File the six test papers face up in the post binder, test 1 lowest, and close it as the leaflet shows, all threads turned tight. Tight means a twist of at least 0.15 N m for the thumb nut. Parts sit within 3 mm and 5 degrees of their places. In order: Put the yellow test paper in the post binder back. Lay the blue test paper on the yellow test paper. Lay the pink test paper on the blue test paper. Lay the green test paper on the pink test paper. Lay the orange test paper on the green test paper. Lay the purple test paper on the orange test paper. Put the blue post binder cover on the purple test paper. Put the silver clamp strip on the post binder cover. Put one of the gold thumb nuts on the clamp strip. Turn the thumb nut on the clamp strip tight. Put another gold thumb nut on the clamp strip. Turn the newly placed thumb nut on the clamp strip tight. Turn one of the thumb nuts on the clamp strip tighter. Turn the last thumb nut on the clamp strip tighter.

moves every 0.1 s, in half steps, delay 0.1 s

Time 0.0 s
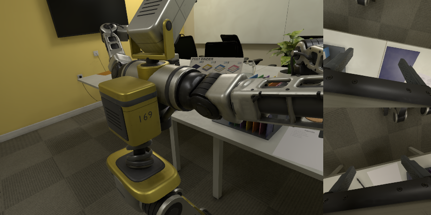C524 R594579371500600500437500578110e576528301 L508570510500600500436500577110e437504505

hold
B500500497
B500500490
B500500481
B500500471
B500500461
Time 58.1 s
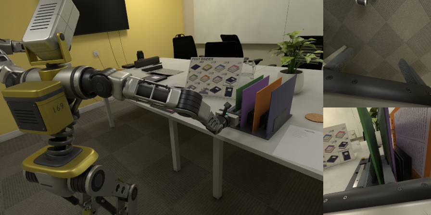C524 R594612476575500566566500425024e519563399 L349570532500600500405500531110e293504489

hold
hold
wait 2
R499468497
R497432497
R494404493
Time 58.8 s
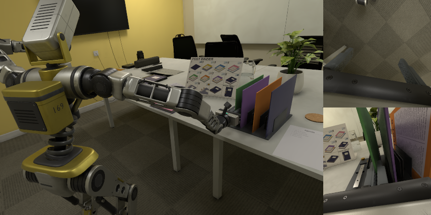C524 R593608476575502566566500425004e521555398 L350570532500600500405500531110e293504489

R490400489
R486398487e499388502
R486398487
R489396486
R488398488
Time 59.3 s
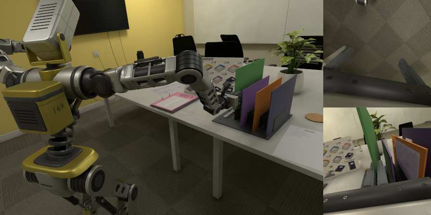C524 R590581473575502566566500425004e519524398 L350570532500600500405500531110e293504489

R486398487
R486402487
R489416491
R493438492
R497466497
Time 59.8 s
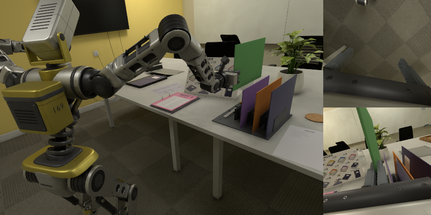C524 R586556470575501566566500425004e509503396 L349570532500600500405500531110e293504489

hold
hold
hold
R478510521510500507500e506504507
R454524545518500514500
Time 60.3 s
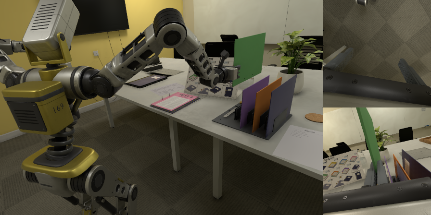C524 R586554470575501566566501425004e509503396 L350570532500600500405500531110e293504489

R440536561520500518500
R433538566523500521500
R430538569525498522500
R429538571523498521500e534570511
R429540571523498521500e536590512
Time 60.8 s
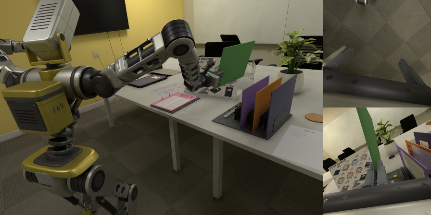C524 R568564487575503566562530428004e517517399 L349570532500600500405500531110e293504489

R430540569523498521500
R437534562522498519500
R446528552521500516500
R443530553520500518500e485676513
R436532565524500520500e472662542
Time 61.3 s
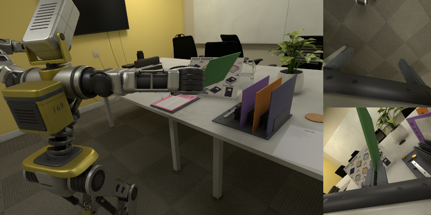C524 R551575504575505566553556436004e520558399 L350570532500600500405500531110e293504489

R428534573526498520500e459648563
R426540572525498522500e450626568
R428540568525498522500e444600571
R428538568523498521500
R428538568523498521500
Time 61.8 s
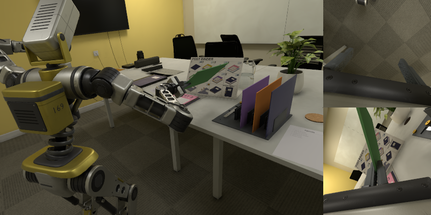C524 R532585523574505567538579451004e506591418 L350570532500600500405500531110e293504489

R428538568525500522500
R428538568525500522500
R430538569522498523500
R430538567522498523500
R429538567525498522500
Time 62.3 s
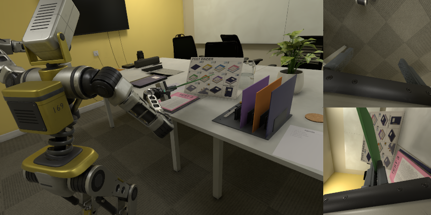C524 R513596542573507568518594470004e487604437 L349570532500600500405500531110e293504489

R429538567525500522500
R430538569523500521500
R437542562521498521500
R451554546517498516500
R467560529511500509500
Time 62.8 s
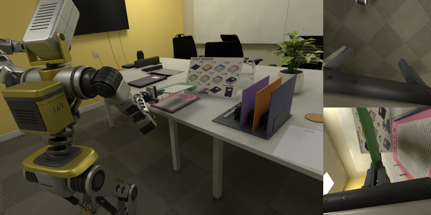C524 R494608560572507569498600492004e469605452 L349570532500600500405500531110e293504489

R485558513505500504500
R496546505
R500522500
hold
R501498498
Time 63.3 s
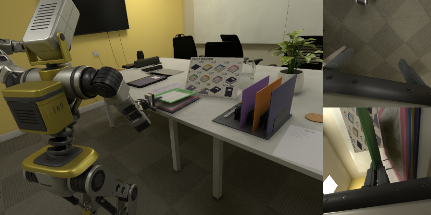C524 R491620563571508570494600495004e466605455 L350570532500600500405500531110e293504489

hold
hold
R503502499501502498500
R503506497
R503508499
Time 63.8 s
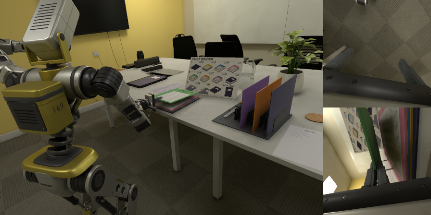C524 R492620562572508569495600495004e466605455 L349570532500600500405500531110e293504489

R501510498
R500510500
R500512500
R500510500
R500512500
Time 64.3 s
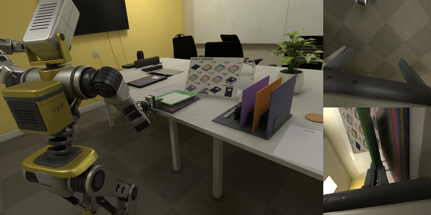C524 R492624562572508569495600495004e466605455 L349570532500600500405500531110e293504489

R500514500
R500516500
R500512500
hold
hold
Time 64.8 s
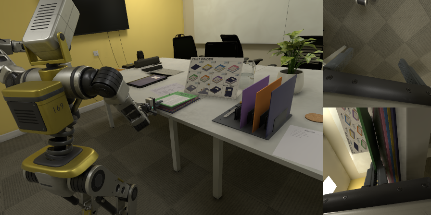C524 R492627562572508569495600495004e465605456 L349570532500600500405500531110e293504489

hold
R500498500500500500510
R500500500500500500509
R501500498
hold
R495500487
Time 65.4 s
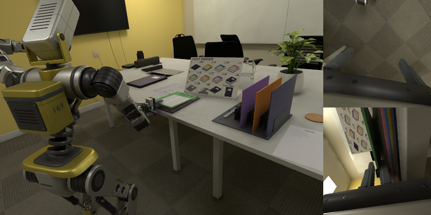C524 R492627562572508569494600495013e465605456 L349570532500600500405500531110e293504489

R489498466
R484496451e513522456
R482496446e514520454
R490488449499502497511
R503472453493502490500
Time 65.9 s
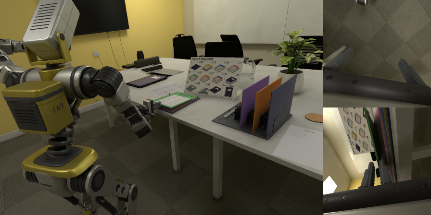C524 R488625550572508569495600494014e468610444 L349570532500600500405500531110e293504489

R521454459485500485500
R539440461479500479500
R554436458476500476500
R561444453475500473500
R567460442476500474500
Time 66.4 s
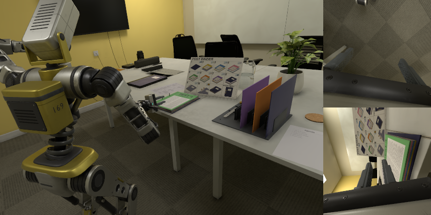C524 R499610538573507568514596474024e480609432 L349570532500600500405500531110e293504489

R571476433478500477500
R572488427478500477500e569466428
R571498424479500478500e568458425
R574504423480500480500
R572506423480500480500
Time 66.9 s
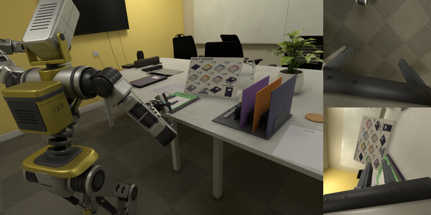C524 R519607518574506567534583456024e499599412 L349570532500600500405500531110e293504489

R572506423480500480500
R572506423480502480500
R572506423480502480500
R572506423480500480500
R572506423480500482500
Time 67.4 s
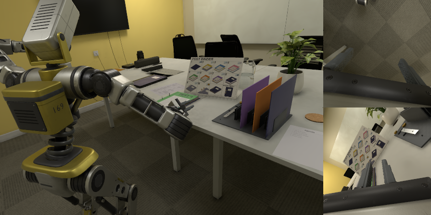C524 R539609496574504567549565442024e511578395 L349570532500600500405500531110e293504489

R572506423480502482500
R572506423480502480500
R572506423480500480500
R572506423480500480500
R572506423480502480500
